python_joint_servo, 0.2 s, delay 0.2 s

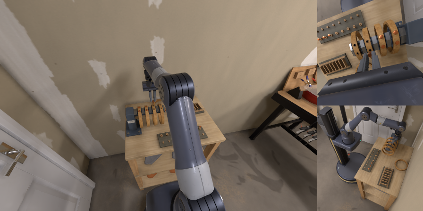R joints -8 50 44 1 98 6, 602 78 222, -21 0 -98, -3 100 0, 12. Torso joints 539. Base. Head -10 43. Camera 23 140 711, 72 -12 -68, -17 -99 0
arm.servo_j([-0.132, 0.870, 0.765, 0.025, 1.715, 0.100])
arm.gripper.move(0.012)
torso.move(0.539)
base.move(0.000, 0.000, 0.000)
head.move(-0.169, 0.749)

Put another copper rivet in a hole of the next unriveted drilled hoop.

arm.servo_j([-0.130, 0.860, 0.849, 0.031, 1.627, 0.095])
arm.gripper.move(0.000)
